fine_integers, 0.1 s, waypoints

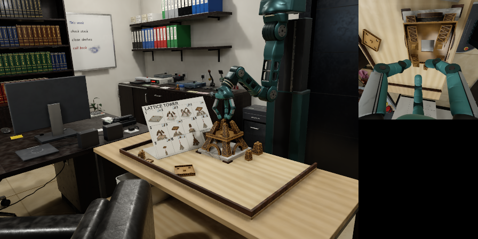R 428 -69 220, 17 14 -98, -84 53 -7, 37, tips 0 -27 152, 23 13 152, -23 13 152. Base. Camera 1535 806 594, -64 -72 -26, -74 68 -4
42755,-6937,22050,-14200,25530,634,3669,0,-2661,15217,2305,1331,15242,-2314,1336,15208,0,0,0

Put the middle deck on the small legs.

42772,-6914,21971,-14207,25537,642,4071,0,-2961,15217,2605,1531,15242,-2614,1536,15208,9,0,-2
